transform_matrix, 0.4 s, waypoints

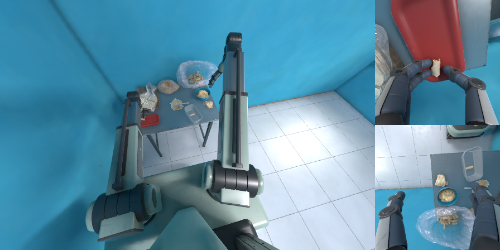R 594 -373 1015, 0 0 -100, 0 100 0, 126, tips 0 -75 146, 12 74 147, -12 74 147. L 615 200 764, 3 9 -100, -94 34 1, 23, tips 0 21 145, 12 -19 147, -12 -19 147. Camera 26 -16 1562, 49 -12 -86, -23 -97 0
right matrix: -1.000 0.000 0.000 0.594 0.000 1.000 0.000 -0.373 0.000 0.000 -1.000 1.015; gripper: 0.126; thumb: 0.000 -0.075 0.146; index: 0.012 0.074 0.147; middle: -0.012 0.074 0.147
left matrix: -0.340 -0.940 0.025 0.615 -0.935 0.341 0.095 0.200 -0.098 0.009 -0.995 0.764; gripper: 0.023; thumb: 0.000 0.021 0.145; index: 0.012 -0.019 0.147; middle: -0.012 -0.019 0.147

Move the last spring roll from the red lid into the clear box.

left matrix: -0.349 -0.937 0.023 0.616 -0.933 0.350 0.086 0.200 -0.089 0.008 -0.996 0.764; gripper: 0.014; thumb: 0.000 0.017 0.145; index: 0.012 -0.014 0.147; middle: -0.012 -0.014 0.147
